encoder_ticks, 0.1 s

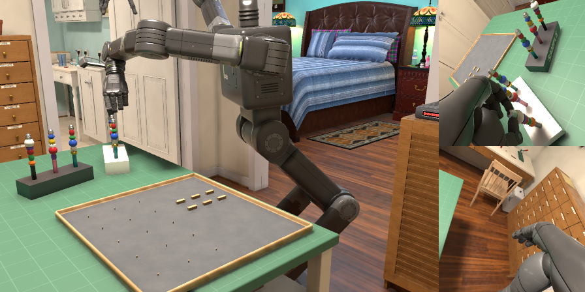R joints 3 129 32 92 120 -77 21, 418 -371 478, 0 0 -100, 100 0 0, 96, tips 15 -12 123, 21 106 124, 4 106 125, -13 107 122, -28 104 102. L joints 104 -6 -104 70 90 -114 156, 476 -14 142, -1 0 -100, -10 -99 0, 2, tips 18 -34 106, 19 -58 108, 6 -43 70, -10 -40 63, -21 -40 56. Torso joints 258. Base. Camera 479 1350 423, -24 -93 -28, -97 26 -1
2082,3510,2407,3090,3411,1168,2285,96,15,-12,123,21,106,124,4,106,125,-13,107,122,-28,104,102,3229,1977,870,2847,3077,748,3825,2,18,-34,106,19,-58,108,6,-43,70,-10,-40,63,-21,-40,56,258,0,0,2048

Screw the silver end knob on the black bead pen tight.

2082,3511,2407,3089,3411,1167,2284,96,15,-12,123,21,106,124,4,106,125,-13,107,122,-28,104,102,3253,2041,868,3015,2958,836,3641,0,18,-38,104,19,-53,106,6,-43,67,-10,-40,60,-21,-40,54,257,0,0,2048
